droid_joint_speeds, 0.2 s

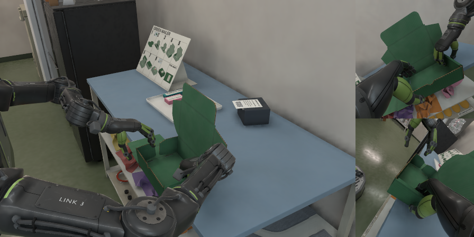R joints 72 35 -81 69 117 -62 -68, 539 -110 799, -1 12 -99, 1 99 12, 23, tips 15 31 123, 22 68 126, 4 70 124, -12 69 121, -28 69 110. L joints 65 37 -81 131 17 -87 90, 451 47 877, 29 -19 -94, -96 3 -30, 69, tips 15 -5 125, 21 -88 125, 4 -88 125, -13 -89 122, -28 -90 109. Torso joints 343. Base. Camera 190 -745 1437, 39 78 -48, 88 -47 -3

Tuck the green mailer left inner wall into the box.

[0.38, 0.05, -0.01, 0.33, -0.12, -0.07, 0.47, 0.51, 0.000, -0.075, 0.003, -0.004, 0.058, 0.000, 0.000, 0.065, 0.005, 0.000, 0.053, 0.003, -0.001, 0.077, -0.002, 0.03, 0.87, 0.19, 0.17, 0.52, 0.61, -0.21, 0.29, 0.000, 0.000, 0.000, 0.000, 0.000, 0.000, 0.000, 0.000, 0.000, 0.000, 0.000, 0.000, 0.000, 0.000, 0.000, -0.001, 0.000, 0.000, 0.00]
